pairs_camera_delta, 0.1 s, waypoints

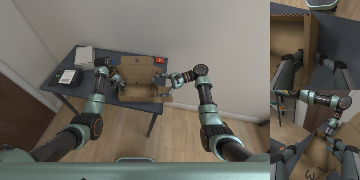R 119 -18 659, -92 30 24, -26 -95 17, 72, tips 0 -50 146, 12 40 147, -12 37 147. L -100 -8 786, 27 55 79, -96 15 22, 3, tips 0 6 141, 12 -14 144, -12 -15 144. Base. Head 0 55. Camera 1445, 0 -57 -82

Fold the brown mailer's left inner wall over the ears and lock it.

R: position x=-35 y=-1 z=+1 rotation rx=+14.6 ry=-7.5 rz=-3.7 grip=-25 thumb thumb_x=+0 thumb_y=+12 thumb_z=+0 index index_x=+0 index_y=-16 index_z=+0 middle middle_x=+0 middle_y=-12 middle_z=+0 | L: position x=+2 y=+5 z=+6 rotation rx=-0.3 ry=-0.1 rz=-0.1 grip=-3 thumb thumb_x=+0 thumb_y=-18 thumb_z=-10 index index_x=+0 index_y=+15 index_z=-6 middle middle_x=+0 middle_y=+14 middle_z=-5 | base forward=+0 left=+0 turn_left=+0.0 | head pan=+0.7 tilt=+0.1
